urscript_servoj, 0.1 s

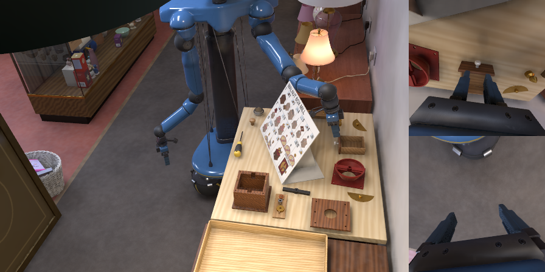R joints 78 -10 71 0 -62 0, 132 -449 377, 0 0 -100, 98 22 0, 94. L joints 13 66 44 -12 -102 53, 739 417 894, 8 23 -97, -94 34 0, 32. Torso joints 482. Base. Camera 2190 -235 2111, -79 2 -61, 11 99 -10
servoj([1.3532, -0.1678, 1.2460, 0.0000, -1.0748, -0.0048]) # right
rq_move(0) # right
servoj([0.2284, 1.1595, 0.7646, -0.2150, -1.7854, 0.9327]) # left
rq_move(167) # left
set_torso([0.482])
set_base([0.000, 0.000, 0.0000])

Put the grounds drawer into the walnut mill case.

servoj([0.2263, 1.1442, 0.7620, -0.2209, -1.7652, 0.9821]) # left
